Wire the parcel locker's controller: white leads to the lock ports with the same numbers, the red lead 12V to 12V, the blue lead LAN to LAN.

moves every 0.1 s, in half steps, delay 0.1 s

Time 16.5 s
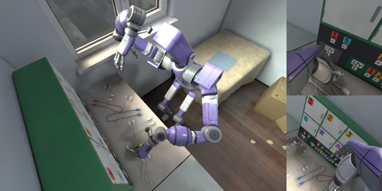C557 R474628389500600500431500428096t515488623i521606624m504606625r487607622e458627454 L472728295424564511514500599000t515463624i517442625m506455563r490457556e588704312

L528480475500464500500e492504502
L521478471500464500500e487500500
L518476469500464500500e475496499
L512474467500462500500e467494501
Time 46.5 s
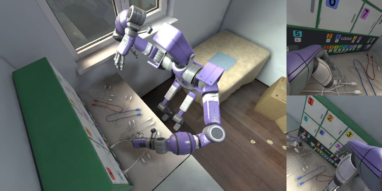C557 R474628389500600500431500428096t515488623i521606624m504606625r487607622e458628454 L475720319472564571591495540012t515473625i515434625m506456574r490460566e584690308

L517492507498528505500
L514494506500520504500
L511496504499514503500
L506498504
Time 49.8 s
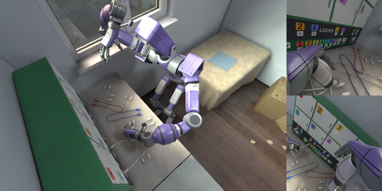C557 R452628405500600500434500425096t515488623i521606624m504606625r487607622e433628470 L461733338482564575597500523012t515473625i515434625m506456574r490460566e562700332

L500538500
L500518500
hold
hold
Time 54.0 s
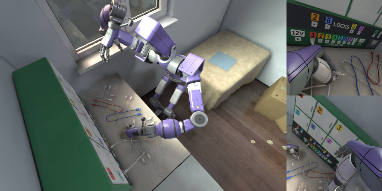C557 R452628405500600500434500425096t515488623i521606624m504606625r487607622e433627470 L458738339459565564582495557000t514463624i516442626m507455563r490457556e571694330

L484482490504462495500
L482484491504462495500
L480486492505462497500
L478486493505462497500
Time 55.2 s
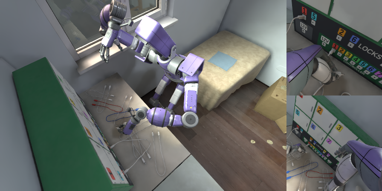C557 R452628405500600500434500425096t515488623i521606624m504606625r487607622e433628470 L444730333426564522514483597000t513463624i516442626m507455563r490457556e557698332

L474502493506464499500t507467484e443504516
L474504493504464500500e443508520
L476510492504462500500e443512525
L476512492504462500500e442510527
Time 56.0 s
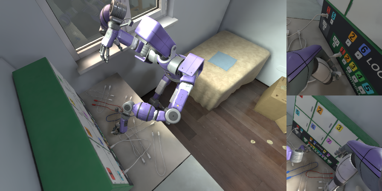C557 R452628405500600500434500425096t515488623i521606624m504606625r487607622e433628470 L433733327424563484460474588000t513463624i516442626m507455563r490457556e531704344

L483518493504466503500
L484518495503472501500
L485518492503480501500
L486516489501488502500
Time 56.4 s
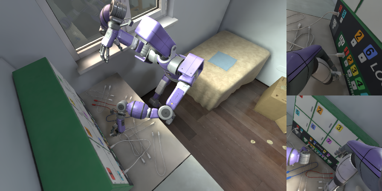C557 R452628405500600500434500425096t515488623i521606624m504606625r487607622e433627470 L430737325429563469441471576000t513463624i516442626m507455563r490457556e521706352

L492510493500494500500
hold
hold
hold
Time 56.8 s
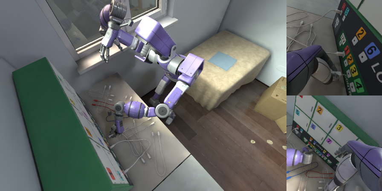C557 R452628405500600500434500425096t515488623i521606624m504606625r487607622e433627470 L428739324430563466438471573000t513463624i516442626m507455563r490457556e520706353

L497500499504496503500
L494498496507490505500
L492498497508488507500
L492498497508488507500
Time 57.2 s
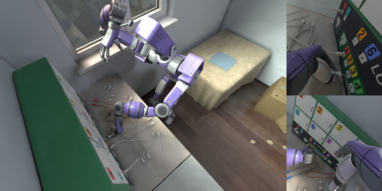C557 R452628405500600500434500425096t515488623i521606624m504606625r487607622e433628470 L427738324430562465436467569000t513463624i516442626m507455563r490457556e518705355

L494500496
L495500496503498501500
L495500496
L495502496
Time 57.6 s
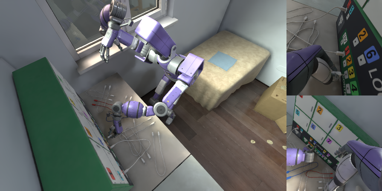C557 R452628405500600500434500425096t515488623i521606624m504606625r487607622e433628470 L426738323430561464434463565000t513463624i516442626m507455563r490457556e516705356

L495502496
L495502496
L495502496
L496500497
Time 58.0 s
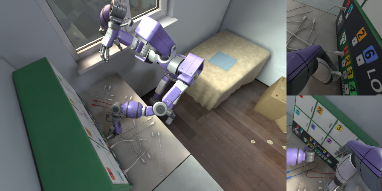C557 R452628405500600500434500425096t515488623i521606624m504606625r487607622e433628470 L425739322430561464434463565000t513463624i516442626m507455563r490457556e516704356

L496500497
hold
hold
L495500498
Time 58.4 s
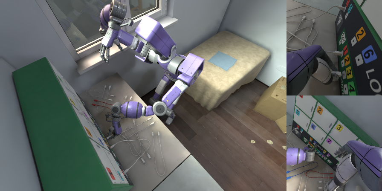C557 R452628405500600500434500425096t515488623i521606624m504606625r487607622e433628470 L425739322430562464434463565000t513462624i516442626m507455563r490457556e515704357

L492500497
L489500496
L489500496
L489500496e492488502
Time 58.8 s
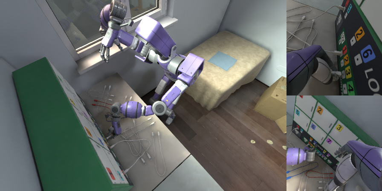C557 R452628405500600500434500425096t515488623i521606624m504606625r487607622e433628470 L424739321430562464434463565000t513462624i516442626m507455563r490457556e514704357

L489500496e493484499
L487500496e490484503
L486500494e490484503
L484500495e491484505
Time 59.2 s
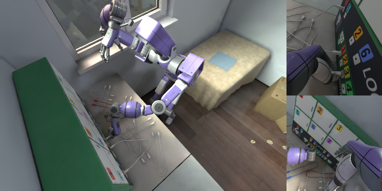C557 R452628405500600500434500425096t515488623i521606624m504606625r487607622e433628470 L423739321430562464434463565000t512462624i516442626m507455563r490457556e513701357

L484500495e489486505
Le491490505
L488500499
hold
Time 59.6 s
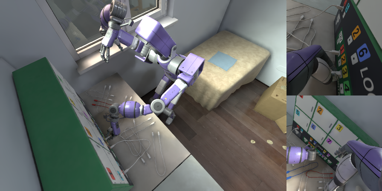C557 R452628405500600500434500425096t515488623i521606624m504606625r487607622e433628470 L422738320430562464433463565000t512462624i516442626m507454563r490457556e512699357

hold
L495502498t506471486i506531484m500501501r500500501
L501502497t505486494i503517493m500501504r500502504
Lt503504499i500499498m500502508r500502508
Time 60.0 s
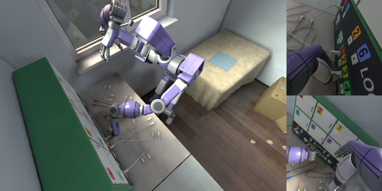C557 R452628405500600500434500425096t515488623i521606624m504606625r487607622e433628470 L423739320430562464434463565000t512462624i516442626m507455564r490458557e513699356

Lt503510501i499493500m500501509r500500507
Lt503510501i499492500r500501506
Lt502508501i499492500m500501503
Lt500503500i500497500m499500502
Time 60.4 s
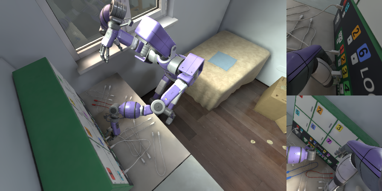C557 R452628405500600500434500425096t515488623i521606624m504606625r487607622e433628470 L422739320430562464434463565011t515472624i515435625m507456573r490459565e513699356

Li500500501
Lt499499500i500501500
hold
L503498501t500499500
L511492504
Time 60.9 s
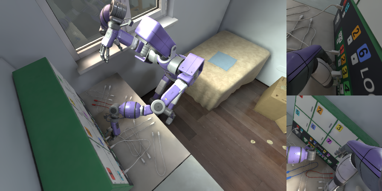C557 R452628405500600500434500425096t515488623i521606624m504606625r487607622e433628470 L423738320430562464434463565012t515472624i515434625m506457574r490460566e513699356

L518484509500504500500
L525480510497512499500
L528480511496520497500
L528482511496528497500
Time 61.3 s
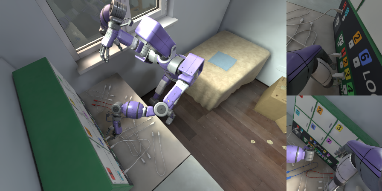C557 R452628405500600500434500425096t515488623i521606624m504606625r487607622e433628470 L427735322427561469439464571012t515472624i515434625m506457574r490460566e520700350

L527484509496534497500
L527486509495536496500
L527486509494536496500e556510469
L527486509495538498500
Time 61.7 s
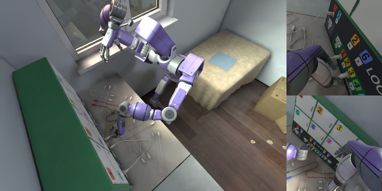C557 R452628405500600500434500425096t515488623i521606624m504606625r487607622e433628470 L432732325424563483456468584012t515472624i515434625m506457574r490460566e529701344

L526486507495536498500
L526486507493536499500
L525488510493536499500
L527488509493536499500
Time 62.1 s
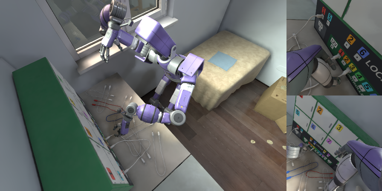C557 R452628405500600500434500425096t515488623i521606624m504606625r487607622e433628470 L438729327422563501479473594012t515472624i515434625m506457574r490460566e541702338

L527488509494536501500
L527490509494536501500e557484480
L527492509494536501500
L527494509494536501500
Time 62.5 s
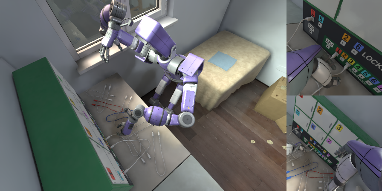C557 R452628405500600500434500425096t515488623i521606624m504606625r487607622e433628470 L444726330425563520508479597012t515472624i515434625m506457574r490460566e556699333

L528496511494538501500
L528498511496536500500
L527500509496536500500
L527502509495538503500e544478493
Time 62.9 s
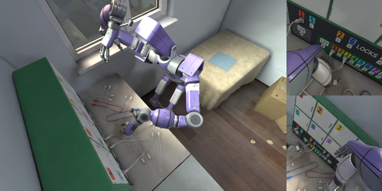C557 R452628405500600500434500425096t515488623i521606624m504606625r487607622e433628470 L450726333432564534530482594012t515472624i515434625m506457574r490460566e564697331

L527502509496536505500
L527504509496536505500
L528508511495536503500
L526508511493538504500
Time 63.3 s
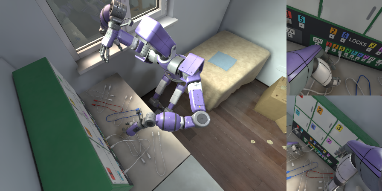C557 R452628405500600500434500425096t515488623i521606624m504606625r487607622e433628470 L456727335441564549555487583012t515472624i515434625m506457574r490460566e572693330

L525508510496538505500
L525510510496536505500
L525512510496536505500
L523514511496538506500
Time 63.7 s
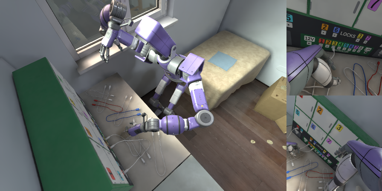C557 R452628405500600500434500425096t515488623i521606624m504606625r487607622e433628470 L461729338454565560575492566012t515472624i515434625m506457574r490460566e577691330

L521516510496538506500
L521518510496536506500
L521518510496536506500e492526506
L516520510498534505500e488524506
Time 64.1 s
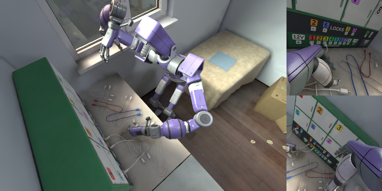C557 R452628405500600500434500425096t515488623i521606624m504606625r487607622e433628470 L467733340470565570591497542012t515472624i515434625m506457574r490460566e577697332

L512522510498528505500e485522505
L507526505500520504500e487518505
L504524503499512503500e488514504
L503516501500506500500
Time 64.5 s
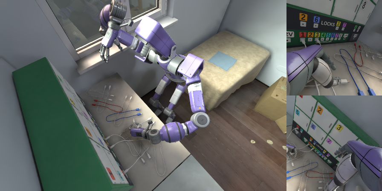C557 R452628405500600500434500425096t515488623i521606624m504606625r487607622e433628470 L469738342479564574596501527012t515472624i515434625m506457574r490460566e574701333

hold
hold
hold
L495504512500502500500
L492510524500504500500
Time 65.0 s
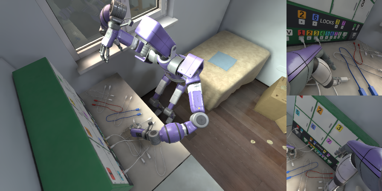C557 R452628405500600500434500425096t515488623i521606624m504606625r487607622e433628470 L470738342480564574596500526012t515472624i515434625m506457574r490460566e574701333

L490520537499506498500
L489526539499506498500
L491528531
L494526519
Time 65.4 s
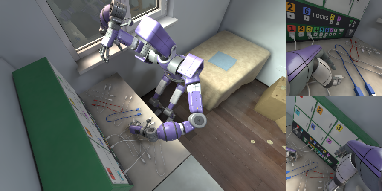C557 R452628405500600500434500425096t515488623i521606624m504606625r487607622e433628470 L467743350483565575597500522012t515472624i515434625m506457574r490460566e571704334

L497522508
L501518502
L502510499
hold
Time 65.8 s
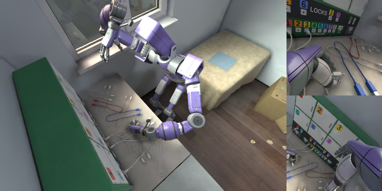C557 R452628405500600500434500425096t515488623i521606624m504606625r487607622e433628470 L467747351483565575597500522012t515472624i515434625m506457574r490460566e571706334

hold
Lt500497500i500501500
Lt500495500i500504500
hold
Lt500495500i500504500
Lt500496500i500504500
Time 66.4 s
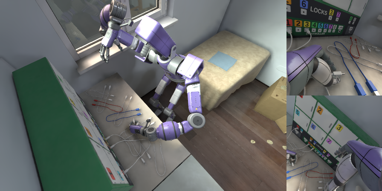C557 R452628405500600500434500425096t515488623i521606624m504606625r487607622e433628470 L467747351483565574597500522007t515468624i515436625m506457574r490460566e571706335

Lt500496500i500504500
Lt500496500i500504500
Lt500499500i500501500
Lt501486495i502514495m500500498r500500499
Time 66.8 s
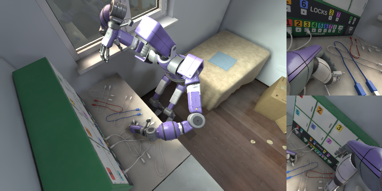C557 R452628405500600500434500425096t515488623i521606624m504606625r487607622e433628470 L467747351483565574597500522002t515465625i515440626m506457574r490460566e571706335

Lt503473489i505526489m500500497r500500497
Lt504466483i507533483
Lm500500497r500500497
Lm500500497r500500497
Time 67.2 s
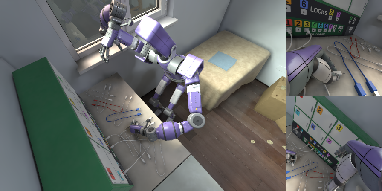C557 R452628405500600500434500425096t515488623i521606624m504606625r487607622e433628470 L467747351483565574597500522000t515463624i516442625m506456572r490460563e571706335

Lm500500497
Lm500500497r500500497
L499498498
L500490491m500500497r500499497
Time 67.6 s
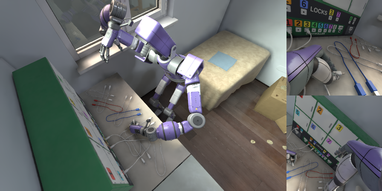C557 R452628405500600500434500425096t515488623i521606624m504606625r487607622e433628470 L467747351483565575597500522000t515462624i516442625m506456568r490460559e571706335

L503478483500496500500
L503470479501488497500m500500497r500499498
L498466479501480493500
L489466483502472490500m500499497r500499499
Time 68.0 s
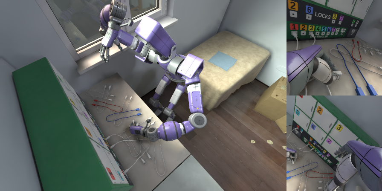C557 R452628405500600500434500425096t515488623i521606624m504606625r487607622e433628470 L467741347479565573595497530000t515462624i516442625m506456565r490459557e573702333

L482466487504466489500e508454485
L475470495505464488500e499450485
L472472498505464488500
L471476504506464490500
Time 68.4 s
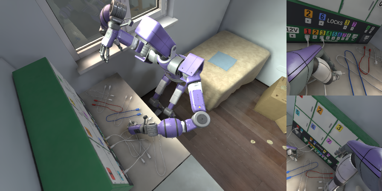C557 R452628405500600500434500425096t515488623i521606624m504606625r487607622e433627470 L462735345467565568584488552000t515462624i516442625m506455563r490458556e573693330

L470478506506464490500
L469480509509464491500
L466480508509464491500
L466482508509464491500
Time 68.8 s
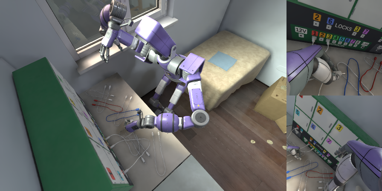C557 R452628405500600500434500425096t515488623i521606624m504606625r487607622e433628470 L455731346454564562567480571000t515462624i516442625m506455563r490458556e569688329

L465482511509464491500e462498501
L465484511510464493500e461500502
L465484511509464495500e457504504
L465484511511462495500
